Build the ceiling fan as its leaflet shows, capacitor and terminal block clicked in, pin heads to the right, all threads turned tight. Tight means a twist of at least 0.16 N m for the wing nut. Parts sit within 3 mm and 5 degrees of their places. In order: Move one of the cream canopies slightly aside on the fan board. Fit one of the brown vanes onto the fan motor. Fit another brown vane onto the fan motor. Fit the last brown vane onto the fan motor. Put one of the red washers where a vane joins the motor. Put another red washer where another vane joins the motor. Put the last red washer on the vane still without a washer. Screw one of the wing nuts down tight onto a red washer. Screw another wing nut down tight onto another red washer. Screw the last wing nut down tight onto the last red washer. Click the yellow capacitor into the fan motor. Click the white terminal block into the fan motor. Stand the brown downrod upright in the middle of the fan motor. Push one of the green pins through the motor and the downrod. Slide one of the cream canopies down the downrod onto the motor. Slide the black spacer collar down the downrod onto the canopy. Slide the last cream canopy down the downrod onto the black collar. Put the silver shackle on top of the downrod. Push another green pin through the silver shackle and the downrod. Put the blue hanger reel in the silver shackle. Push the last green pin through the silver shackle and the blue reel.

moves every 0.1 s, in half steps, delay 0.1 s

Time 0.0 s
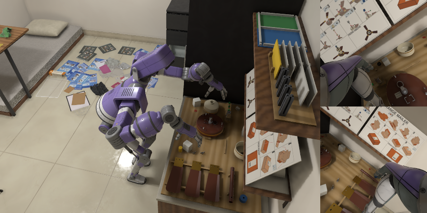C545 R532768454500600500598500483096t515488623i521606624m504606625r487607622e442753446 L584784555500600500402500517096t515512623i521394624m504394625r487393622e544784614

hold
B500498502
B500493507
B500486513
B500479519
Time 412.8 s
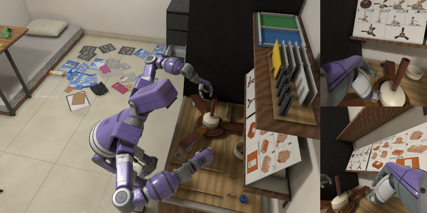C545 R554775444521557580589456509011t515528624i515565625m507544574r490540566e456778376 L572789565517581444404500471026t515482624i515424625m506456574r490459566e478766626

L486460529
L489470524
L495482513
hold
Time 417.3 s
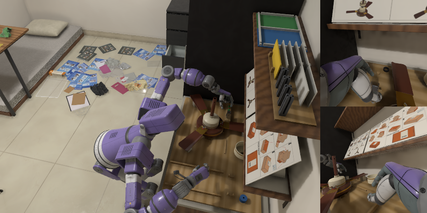C545 R554814444521557579589456509011t515528624i515565625m507544574r490540566e461831375 L612814561517584449405502470033t514486624i515420625m506456574r490459566e511778609

L601556473
L596562475502500501500
L593566475504500502500
L585566478
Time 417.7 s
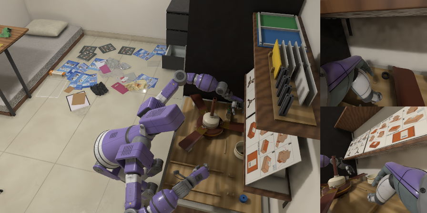C545 R554814444521557579589456509011t515528624i515565625m507544574r490540566e461831375 L634825555515586450404500471033t514486624i515420625m506456574r490459566e531779595

L576562482503500499500
L560550487
L540534490
L521518495
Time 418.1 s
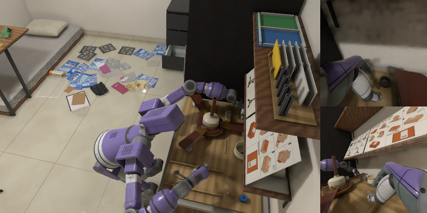C545 R554814444521557579589456509011t515528624i515565625m507544574r490540566e461831375 L649838551514587452404499472033t514486624i515420625m506456574r490459566e546790582

L507506499
L502500501500500500500
hold
hold
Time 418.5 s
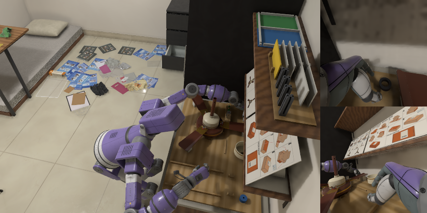C545 R554814444521557579589456509011t515528624i515565625m507544574r490540566e461831375 L652840551514587452404500471033t514486624i515420625m506456574r490459566e548793579

L504506489
L509514475
L509518471
L508516473
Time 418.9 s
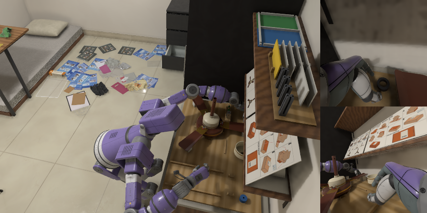C545 R554814444521557579589456509011t515528624i515565625m507544574r490540566e461831375 L653841548514587452404500472033t514486624i515420625m506456574r490459566e549794577

L506514476501498498500
L506512481
L504506489
hold
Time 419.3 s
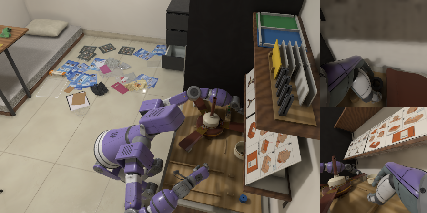C545 R554814444521557579589456509011t515528624i515565625m507544574r490540566e461831375 L655844543515587452404500471033t514486624i515420625m506456574r490459566e551795574

hold
hold
Lt500494500i500505500
hold
Li500505500
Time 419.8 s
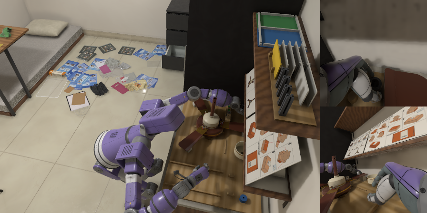C545 R554814444521557579589456509011t515528624i515565625m507544574r490540566e461831375 L655845543515587452404500471029t515484624i515422626m506456574r490459566e551795573

Lt500496500i500506500
Lt500496500
Li500506500
Lt500499500i500503500
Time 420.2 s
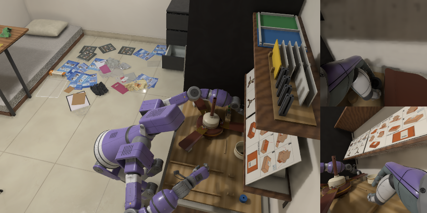C545 R554814444521557579589456509011t515528624i515565625m507544574r490540566e461831375 L655845543515587452404500471022t515479624i515428626m506456574r490459566e551795573

L500502500t501496499i501505499
Lt501492498i501508498m500500497r500500497
Lt501489498i501510498
Li501510498m500500497r500500497
L500500500m500500497r500500497
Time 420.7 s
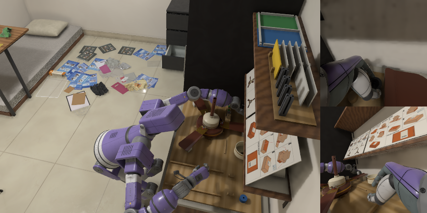C545 R554814444521557579589456509011t515528624i515565625m507544574r490540566e461831375 L655845543515587452404500471020t515479624i515430625m507456572r490459563e551795573

Lm500500497
Lm500500497r500500497
hold
L497490505m500500497r500499497
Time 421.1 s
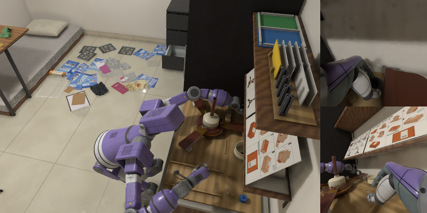C545 R554814444521557579589456509011t515528624i515565625m507544574r490540566e461831375 L655845543515587452404500471020t515479624i515430625m507456568r490459560e551795573

L495470513
L478450527499504497500
L454438539498508495500t500490498m500499497r500499498
L433434548497510494500
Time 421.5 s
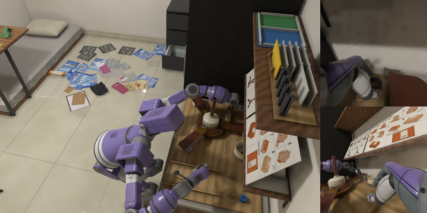C545 R554814444521557579589456509011t515528624i515565625m507544574r490540566e461831375 L652837547515586452404502472020t515479624i515430625m507456565r490458557e549791577

L423430549496512491500
L421426546496512491500
L422420544496510491500
L424414539496510491500
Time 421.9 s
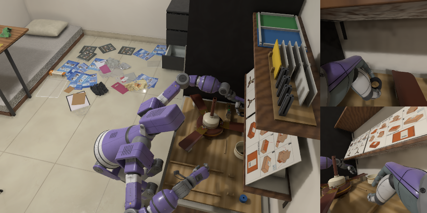C545 R554814444521557580589456509011t515528624i515565625m507544574r490540566e461831375 L635822556518584448402508480021t515478624i515430625m507455563r490458556e533784596

L429410534496508491500
L436406526498506492500
L439402519497506494500
L443394512497504494500
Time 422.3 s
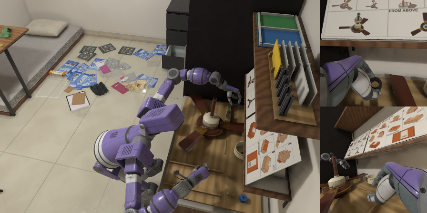C545 R554814444521557580589456509011t515528624i515565625m507544574r490540566e461831375 L621802563521581445402515484020t515478624i515430625m507455563r490458556e518784607

L450392505498502495500
L455390496499502497500
L457390488
L456394476500502500500
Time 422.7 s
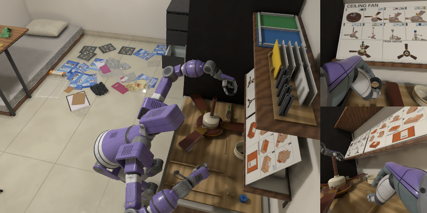C545 R554814444521557579589456509011t515528624i515565625m507544574r490540566e461831375 L610779563523579444403518486020t515478624i515430625m507455563r490458556e512780609

L458400464502504501500
L459416455504508505500
L458440452507514508500
L456472456508518511500
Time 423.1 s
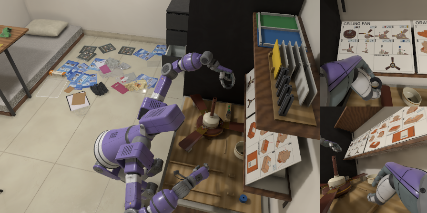C545 R554814444521557579589456509011t515528624i515565625m507544574r490540566e461831375 L601759555519581445402516490020t515478624i515430625m507455563r490458556e510769603

R500500500 L455500457508522511500
L449524461508526514500
L440544463508532515500
L447548471507530513500
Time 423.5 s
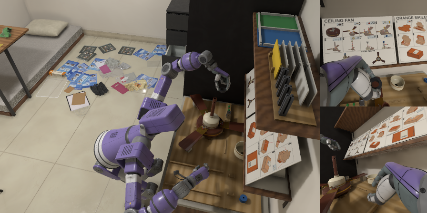C545 R554814444521557579589456509011t515528624i515565625m507544574r490540566e461831375 L590761546502585448401507508020t515478624i515430625m507455563r490458556e510765600

L460542481506522510500
L476526489503514506500
L490510497
hold
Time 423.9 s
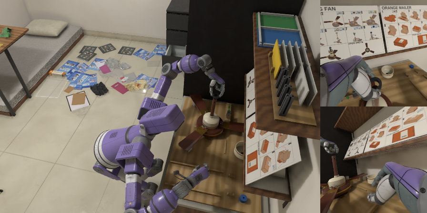C545 R554814444521557579589456509011t515528624i515565625m507544574r490540566e461831375 L582768542489587451403501523020t515478624i515430625m507455563r490458556e510769603

hold
hold
L500502496513500498500
L498502492523500495500
L495502488532500492500
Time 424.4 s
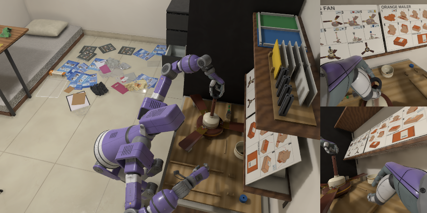C545 R554814444521557579589456509011t515528624i515565625m507544574r490540566e461831375 L582768542489588454403500523020t515478624i515430625m507455563r490458556e510768602

L497506489534500491500
L498508492529500493500
L498508495521500495500
L498508499511500497500
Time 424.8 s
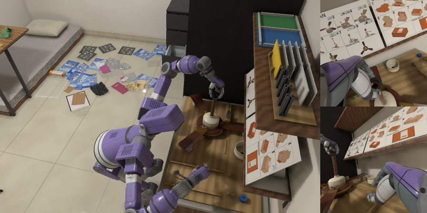C545 R554814444521557579589456509011t515528624i515565625m507544574r490540566e461831375 L581770541494597476403500523020t515478624i515430625m507455563r490458556e509762597

L501508503
L502506505497500501500
L502502508495500502500
L502502508487500502500
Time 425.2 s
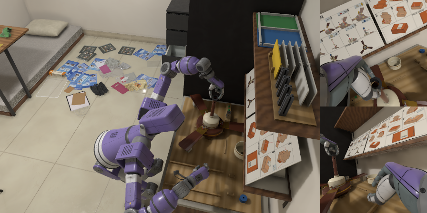C545 R554814444521557579589456509011t515528624i515565625m507544574r490540566e461831375 L581771541495598480403500523020t515478624i515430625m507455563r490458556e509762597

L502502508482500504500
L501504507477500505500
L501506507474500506500
L502506505476500507500
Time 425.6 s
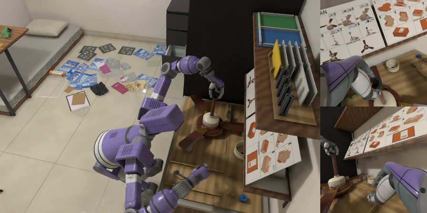C545 R554814444521557579589456509011t515528624i515565625m507544574r490540566e461831375 L581772542493594468403501523020t515478624i515430625m507455563r490458556e509766601

L503508504478500506500
L502510501484500505500
L498512499490500501500
hold
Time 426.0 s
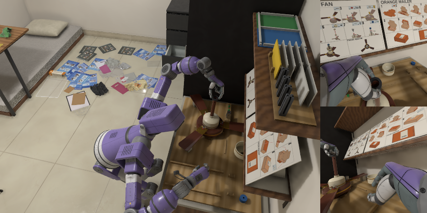C545 R554814444521557579589456509011t515528624i515565625m507544574r490540566e461831375 L581773543489588453403500523020t515478624i515430625m507455563r490458556e509772605

hold
L501500498
hold
hold
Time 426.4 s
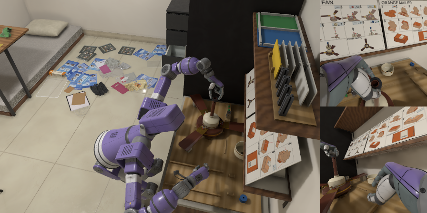C545 R554814444521557579589456509011t515528624i515565625m507544574r490540566e461831375 L581774542489587452403501523020t515478624i515430625m507455563r490458556e509773606

hold
L500524500
L500552500
L499576502499500502500
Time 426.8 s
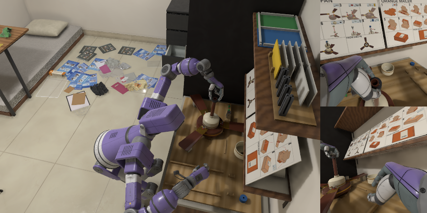C545 R554814443521557579589456509011t515528624i515565625m507544574r490540566e461831375 L581778542489587452403501523020t515478624i515430625m507455563r490458556e509774607

L499590502
L500598500
L500596500
L500584500
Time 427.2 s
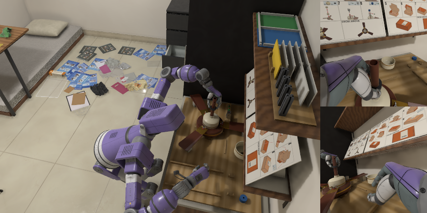C545 R554814444521557579589456509011t515528624i515565625m507544574r490540566e461831375 L581797542489587451403500523020t515478624i515430625m507455563r490458556e508784613

L500564500
L500542500
L500526500
hold
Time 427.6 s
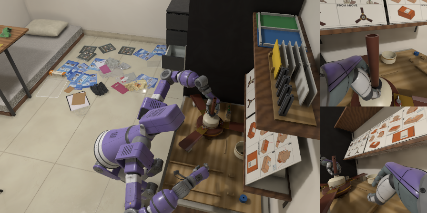C545 R554814444521557579589456509011t515528624i515565625m507544574r490540566e461831375 L581810542489587451403500523020t515478624i515430625m507455563r490458556e508793616

hold
L500500500
hold
Lt499492499i501507499
Lt500497500i500502500
Lt500501500i500499500
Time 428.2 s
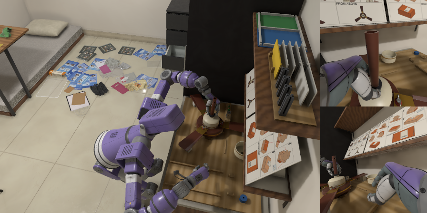C545 R554814444521557579589456509011t515528624i515565625m507544574r490540566e461831375 L581810542489587451403500523021t515478624i515430625m507455563r490458556e508793616

Lt500501500i500499500
Lt500502500i500498500
Lt500502500i500498500
Lt500506500i500494500m500500502r500501502
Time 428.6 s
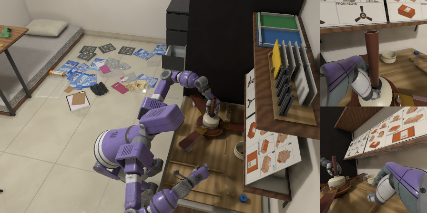C545 R554814444521557579589456509011t515528624i515565625m507544574r490540566e461831375 L581810542489587451403500523023t515480624i515428626m507455563r490458556e508793616

Lt500505500i500494500m500501506r500501505
Lt500503500m500502507r500502506
Lm500501507r500501506
Lm500500505r500501505
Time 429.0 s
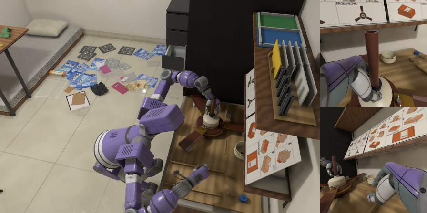C545 R554814444521557579589456509011t515528624i515565625m507544574r490540566e461831375 L581810542489587451403500523031t515485624i515422626m507456568r490459560e508793616

Lm500500504
Lr500500502
hold
Lr500500501
L499498502
L502484505
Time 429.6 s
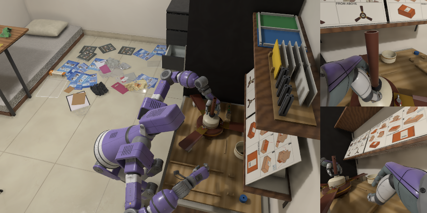C545 R554814444521557579589456509011t515528624i515565625m507544574r490540566e461831375 L581810542489587451403500523031t515485624i515422626m507457574r490460566e508793616

L502468508
L502464508
L502468508
L500482504
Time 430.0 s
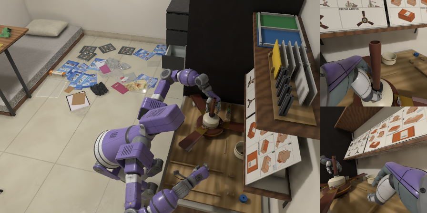C545 R554814444521557579589456509011t515528624i515565625m507544574r490540566e461831375 L582805544489587451403500523031t515485624i515422626m507457574r490460566e508791616

hold
L500500500
hold
hold
R500494500 L500494500
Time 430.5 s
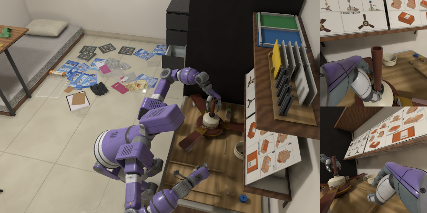C545 R554814444521557579589456509011t515528624i515565625m507544574r490540566e461831375 L582803544489587451403500523031t515485624i515422626m507457574r490460566e508790615

R498484499e506500506 L498484499e496482500
R497472501e507496508 L497472501e493466501
R497464501e504484509 L497464501e489452499
R500460500e507476508 L500460500e490446497
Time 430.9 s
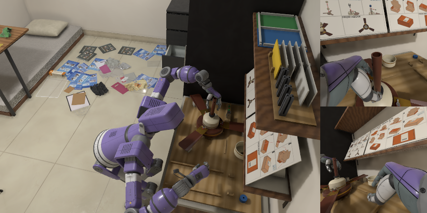C545 R553810444521557579589455509011t515528624i515565625m507544574r490540566e462831376 L581798544489587451403500523031t515485624i515422626m507457574r490460566e507786615

R500450500e510472507 L500450500501500498500e491442495
R500450500e508470507 L500452500e491444495
R500458500e505470507 L500458500e492450498
R500460500e502468508 L500460500e494450499
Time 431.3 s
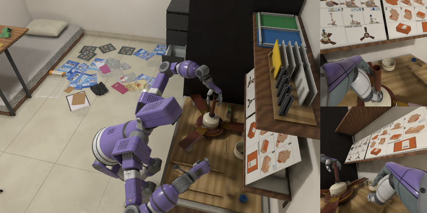C545 R553800444521557579589456509011t515528624i515565625m507544574r490540566e464825378 L581788544489587452403501523031t515485624i515422626m507457574r490460566e505774614

R500458500498500499500e502466508 L500456500e492448498
R500456500e503464506 L500456500e493446496
R500460500e502466505 L500460500e495452497
R500460500e502466505 L502462501e495454497
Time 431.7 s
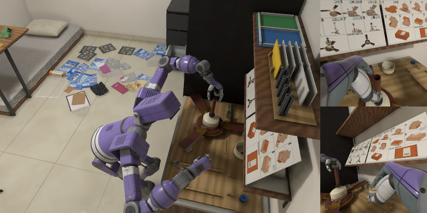C545 R553790444521557579589455509011t515528624i515565625m507544574r490540566e465817380 L581779544489587452403501523031t515485624i515422626m507457574r490460566e504762614

R502460501e502466505 L502460501e495454497
R502458501e503466506 L500458500e495454497
R500456500e503464506 L501456498e495452497
R501456498e502464505 L501458498e495452497
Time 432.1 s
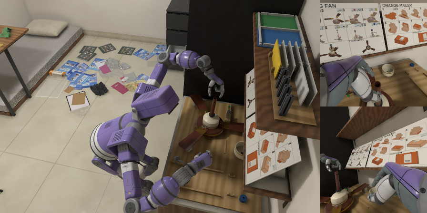C545 R554781444521557579589455509011t515528624i515565625m507544574r490540566e465810381 L581770544489587452403501523031t515485624i515422626m507457574r490460566e503752613

R501456498e502462505 L500456500e495452497
R500458500e502464505 L500458500e495454497
R500460500e502466505 L500460500e496454498
R500458500e502464505 L502458501e496454498
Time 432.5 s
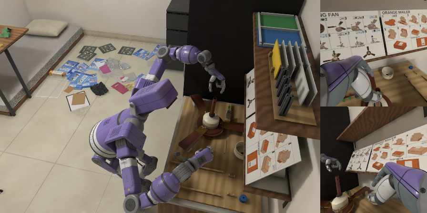C545 R553772444521557579589455509011t515528624i515565625m507544574r490540566e466802382 L581760544489587452403501523031t515485624i515422626m507457574r490460566e502742612

R500454500e504460505 L502452501e497452496
R500456500e504462505 L500454500e497452496
R500460500e502464505 L498460499e496456498
R500458500e502464505 L500460500e496454498
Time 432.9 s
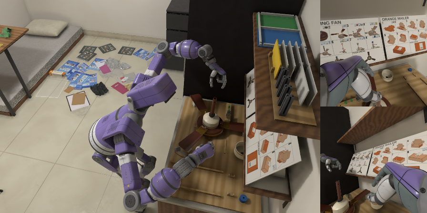C545 R554763444521557579589455509011t515528624i515565625m507544574r490540566e467794383 L581751544489587452403501523031t515485624i515422626m507457574r490460566e502731611

R502460501e501464507 L503462499e496454498
R502472501e496468507 L503472499e498458499
R503482499e497480505 L502482501e498470499
R501490498502500501500e502494505 L500492500e500486500
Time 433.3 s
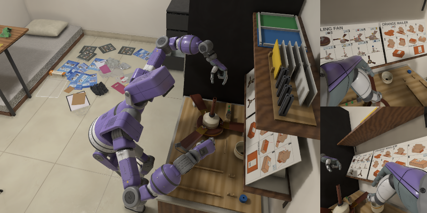C545 R554755444521557579589455509011t515528624i515565625m507544574r490540566e467786385 L582743544489587452403501523031t515485624i515422626m507457574r490460566e501722611

R500500500 L500500500499500502500
hold
hold
L500496500
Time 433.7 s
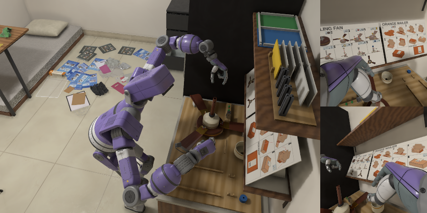C545 R554755444521557580589456508011t515528624i515565625m507544574r490540566e467786385 L582743544488587451403500523031t515485624i515422626m507457574r490460566e501720611

hold
Lt500502500i500497499m500499501
Lt500513501i501483498m499496512r500500506
Lt499531497i503465492m497473535r499493526
